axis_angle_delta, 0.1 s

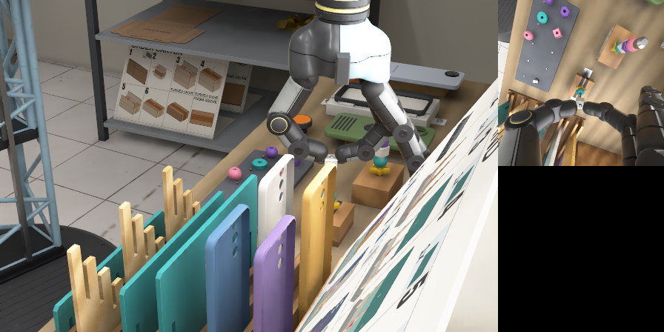R 779 99 103, 0 -1 -100, 72 69 -1, 8, tips 0 -18 158, 30 109 169, 0 13 160, -30 100 174. Camera 1310 -550 531, -64 61 -47, 69 72 0

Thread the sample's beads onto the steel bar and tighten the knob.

position: 0.0 0.1 -1.6; rotation: 0.07 -0.97 0.21 0.1; gripper: 0.0; thumb: 0.0 0.3 -0.2; index: 0.0 0.1 -0.1; middle: 0.0 -0.3 -0.2; ring: 0.0 0.0 0.0
